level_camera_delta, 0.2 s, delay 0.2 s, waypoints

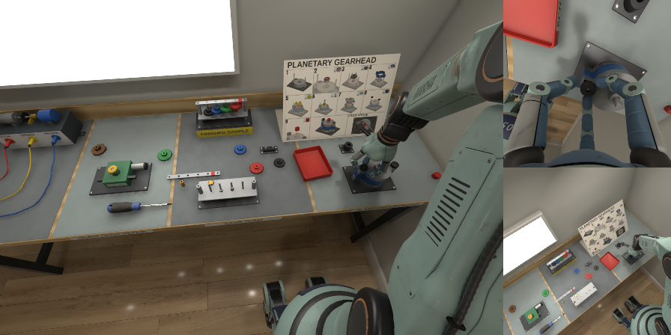R 374 610 389, 0 100 2, 100 0 0, 31, tips 0 -23 147, 20 12 146, -20 12 147. Base. Head -6 58. Camera 700, 0 85 53, 100 0 0

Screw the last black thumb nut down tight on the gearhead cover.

R500500500499393499499t500500500i499500501m500500500 B501500500
